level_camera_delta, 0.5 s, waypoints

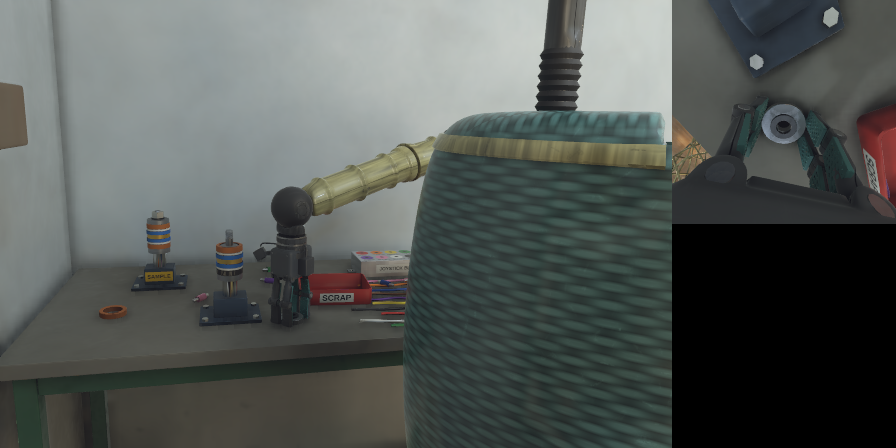R -87 414 1065, 0 100 0, 52 0 85, 52. Base. Camera 433, 1 20 98, 100 -3 0

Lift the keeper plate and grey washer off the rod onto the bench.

R500500501500500500514 B500500500
